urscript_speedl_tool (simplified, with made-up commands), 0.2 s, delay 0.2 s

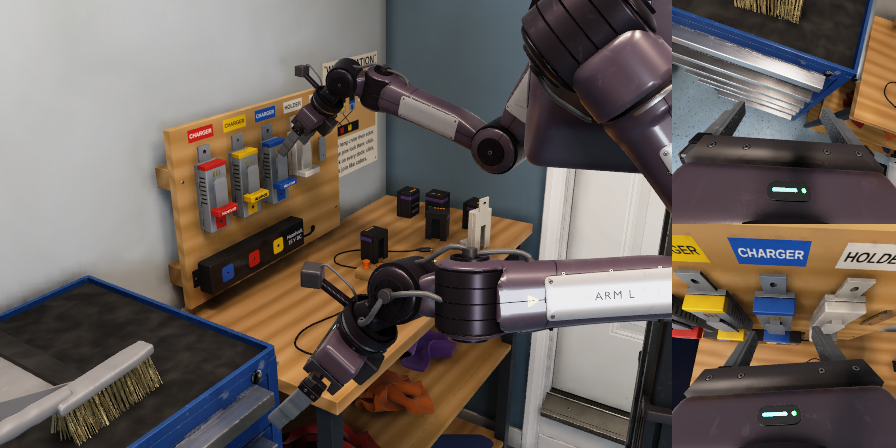R -104 396 1466, -56 75 35, 47 -6 88, 78. L -59 501 700, -60 76 23, 34 -1 94, 110. Base. Camera 719, -1 37 93, 100 3 0

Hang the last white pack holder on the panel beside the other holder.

right: speedl(in_tool([-0.116, 0.061, -0.025, 0.17, -0.01, -0.71]), a=5)
right: rq_move(65)
left: speedl(in_tool([0.000, 0.000, 0.000, 0.00, 0.00, 0.00]), a=5)
left: rq_move(0)
set_base([0.000, 0.000, 0.00])
